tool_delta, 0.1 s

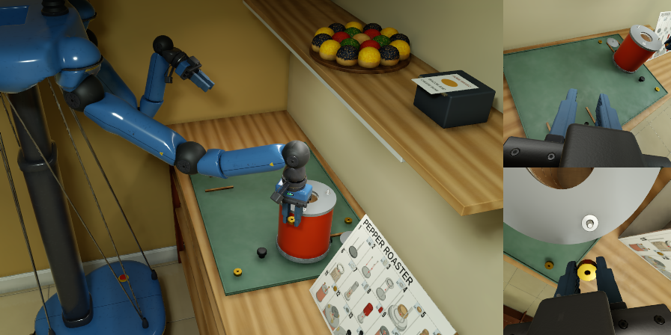R 127 939 1157, 1 100 1, 90 0 -43, 25. L -153 782 1734, 75 54 -38, -37 -13 -92, 28. Base. Camera 1156, 1 55 84, 100 -1 0

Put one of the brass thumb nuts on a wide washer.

R526511469500500489489 L500500500 B500500500
